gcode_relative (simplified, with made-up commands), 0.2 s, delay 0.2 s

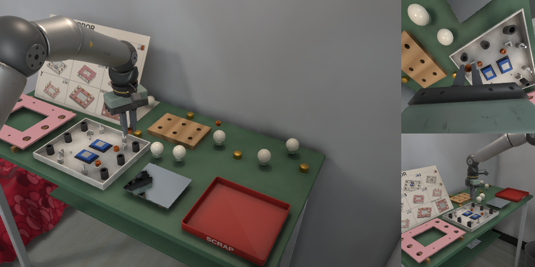R 652 51 86, 0 0 -100, -89 45 0, 14. Base. Camera -29 -535 702, 72 37 -58, 48 -88 3

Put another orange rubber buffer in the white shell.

G91 G1 X-8.6 Y49.6 Z-9.3 A0.0 B0.0 C0.0 S7.0
